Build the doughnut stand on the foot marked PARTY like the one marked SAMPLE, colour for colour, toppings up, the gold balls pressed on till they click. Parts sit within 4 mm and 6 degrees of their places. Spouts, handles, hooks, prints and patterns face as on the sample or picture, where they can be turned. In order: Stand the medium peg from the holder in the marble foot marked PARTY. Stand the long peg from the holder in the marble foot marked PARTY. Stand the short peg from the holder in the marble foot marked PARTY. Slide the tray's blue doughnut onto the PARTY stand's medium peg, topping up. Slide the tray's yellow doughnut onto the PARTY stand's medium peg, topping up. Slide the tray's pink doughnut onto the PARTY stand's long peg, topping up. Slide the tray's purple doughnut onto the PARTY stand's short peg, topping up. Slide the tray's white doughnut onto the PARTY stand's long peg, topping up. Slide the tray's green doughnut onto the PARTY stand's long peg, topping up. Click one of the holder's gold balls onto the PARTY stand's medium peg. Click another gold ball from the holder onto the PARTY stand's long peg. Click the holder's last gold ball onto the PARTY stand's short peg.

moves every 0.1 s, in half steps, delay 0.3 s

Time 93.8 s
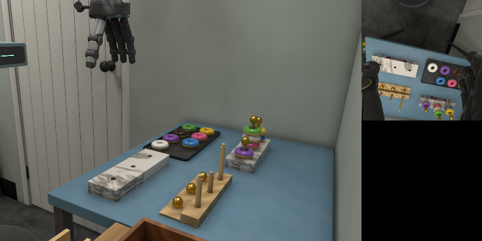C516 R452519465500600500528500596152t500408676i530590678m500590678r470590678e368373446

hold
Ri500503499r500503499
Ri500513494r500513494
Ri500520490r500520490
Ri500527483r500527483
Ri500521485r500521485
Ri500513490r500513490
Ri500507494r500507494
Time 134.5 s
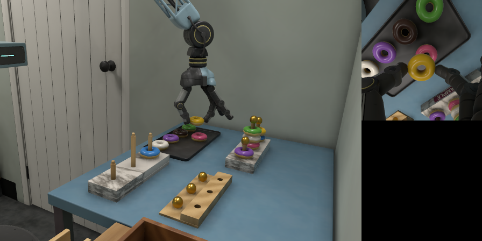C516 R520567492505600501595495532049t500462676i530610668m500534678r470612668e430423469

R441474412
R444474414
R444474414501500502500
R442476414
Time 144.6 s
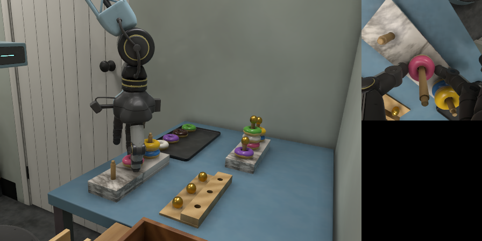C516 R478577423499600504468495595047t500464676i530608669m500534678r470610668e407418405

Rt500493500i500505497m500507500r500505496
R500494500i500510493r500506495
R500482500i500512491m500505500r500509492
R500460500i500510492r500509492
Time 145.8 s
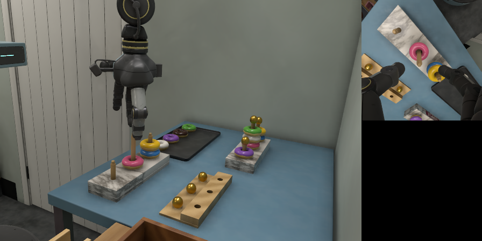C516 R478553425499600504468496595063t500456676i530623658m500542678r470624657e396405408

R533518599500502500500
R532522597500502500500
R534522596500502500500
R534524595500502500500
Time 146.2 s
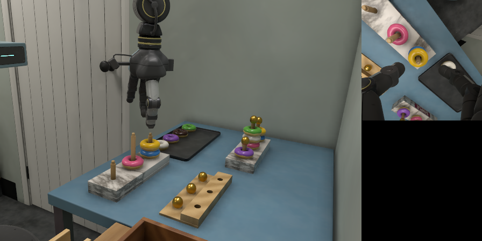C516 R485553444499600504470496595063t500456676i530623659m500542678r470624657e403405417

R532526595499502498500
R532532595499502498500
R531538591e548540547
R527548580500502500500
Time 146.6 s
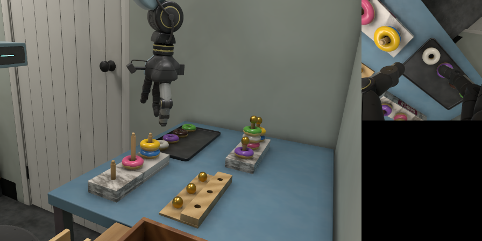C516 R492558465498600504471496596063t500456676i530623659m500542678r470624657e413410428

R523558562
R514554544
R506540521501500498500
R502522506
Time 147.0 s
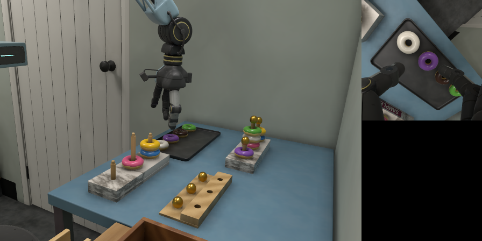C516 R498568484498600504473496596063t500456676i530623659m500542678r470624657e424419439

R499510498
R500502500
hold
hold
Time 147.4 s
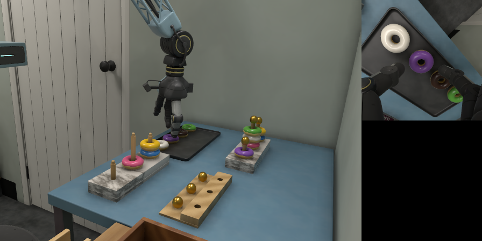C516 R500576488498600504473496596063t500456676i530623659m500542678r470624657e429426443

hold
R500506500
R500516500
R500526500
R501532502t500501500i500502498m500499500
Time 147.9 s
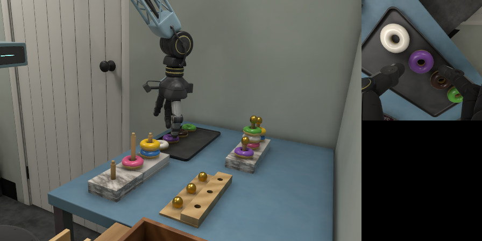C516 R500576488499600504473496596063t500456676i530623659m500542678r470624657e429426443

R500528500t500505500m500495500
R500518500t500508500m500492500
R500508500t500510500m500490500
Rt500503500i500501499m500496500r500498502
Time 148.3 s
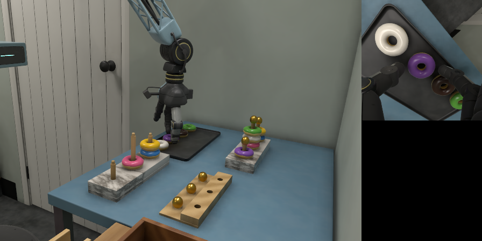C516 R500582488499600504473495596062t500456676i530622659m500542678r470624657e431429444

Rt500502499i500498501m500496499r500494505
Rt500503500i500497503m500494499r500493506
R498498499i500497502r500492506
R498486499i500499501r500492506
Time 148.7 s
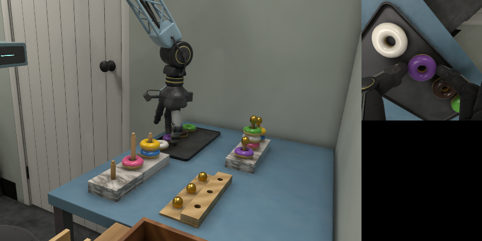C516 R500583488499600504473495596051t500462676i530621660m500536678r470623658e432430444

R499470496t500504499i500498501r500492506
R495448483i500496503m500495499r500494504
R487430466
R476426442i500496503r500498501
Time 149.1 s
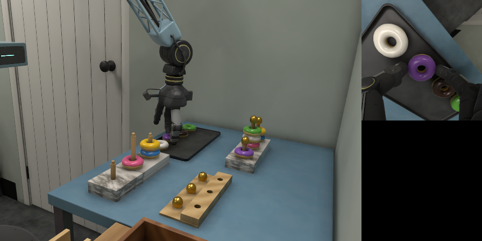C516 R500581488499600504473496596049t500462676i530617664m500535678r470614666e432430444

R471436423501498502500
R467448409
R465454406
R462458405500498500500
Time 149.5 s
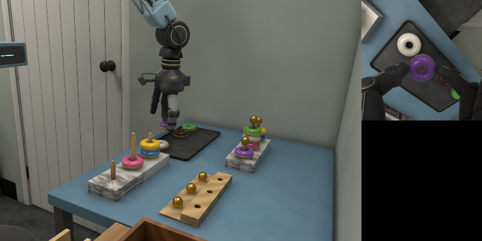C516 R496567479499600504473496596048t500463676i530612667m500535678r470609669e424419439

R464462404
R463466402
R464466402501498502500
R464470402
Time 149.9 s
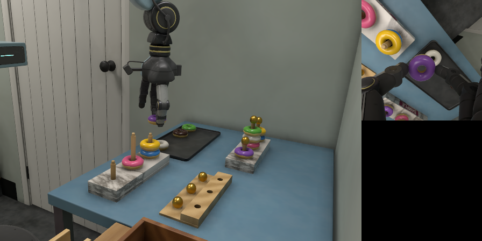C516 R489557458499600504471496596047t500464676i530611668m500534678r470608669e412410427

R463474400
R463480400
R461488399498498501500
R461504401
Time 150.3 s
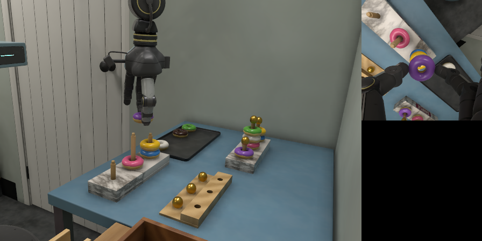C516 R481551437499600505470495595047t500464675i530611668m500534678r470608669e400403415

R464520404501498502500
R471544423
R479562446
R491556473
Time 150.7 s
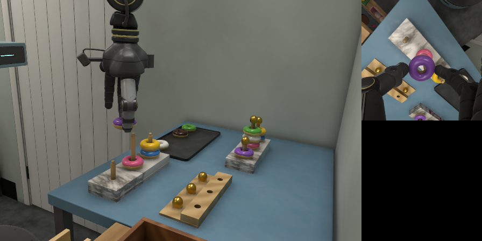C516 R472549415499600504469496595047t500464675i530611668m500534678r470608669e390401406

R497538490
R498518499
hold
hold
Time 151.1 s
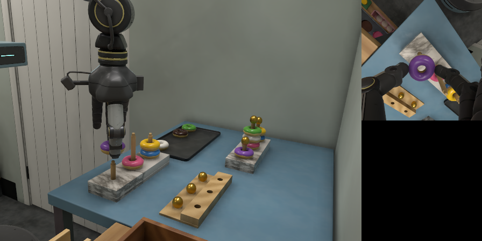C516 R469561405498600505468495595047t500464675i530611668m500534678r470608669e390408398

hold
R502510499
R502522499
R502532499
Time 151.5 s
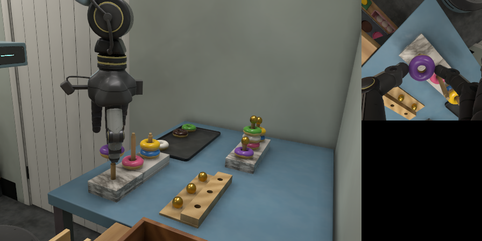C516 R469562405498600504468495595047t500464675i530611668m500534678r470608669e391409398

R500538500e514524490
R498542501e518528489
R500544500e519526493
R501536502t500501500m500499500e518520497
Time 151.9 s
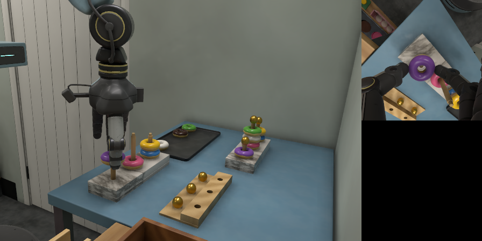C516 R469567405498600504468495595047t500464675i530611668m500534678r470608669e393411397

R500524500t500499500m500501500e512514499
R498510501e506506498
R498504501t500499500m500501500
Rt500498500m500501500
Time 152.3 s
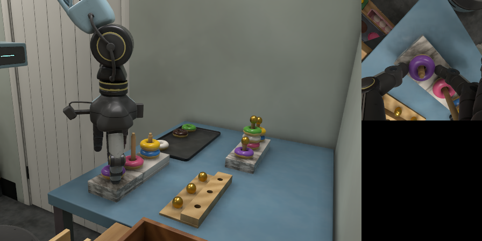C516 R469576405498600505469495595047t500464676i530611668m500534678r470608669e397417395

Rt500496500m500503500
Rt500493500i500504497m500507500r500505497
R500498500i500509493r500510493
R500488500i500510492r500512491
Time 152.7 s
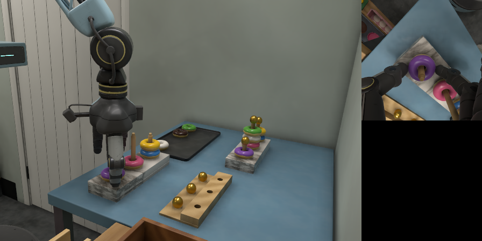C516 R469577405498600504469495595051t500462676i530611668m500536678r470608669e398418395

R500476500i500509493r500510492
R500452500i500506495r500507495
R501428502r500504497
R506410513500498500500r500502498
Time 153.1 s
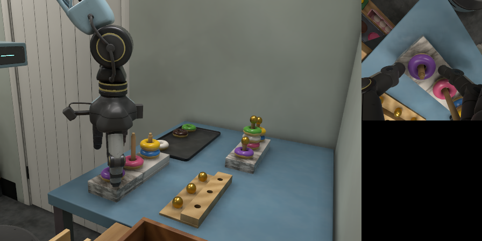C516 R469575405498600504468495595062t500456675i530620661m500542678r470619662e397417395

R510408528i500501499
R520424553500496500500
R526444574500494500500r500504496
R532468589500494500500r500505496
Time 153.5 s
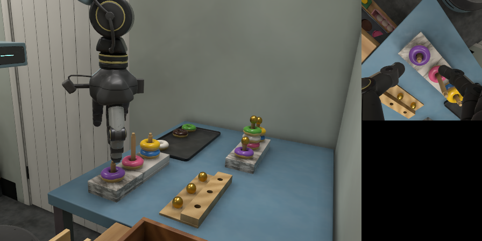C516 R470559407499600504468496594063t500456675i530624658m500542678r470623658e391409398

R534488595500494500500
R535504598501494502500
R534514596501494502500r500501499
R532522595500494500500
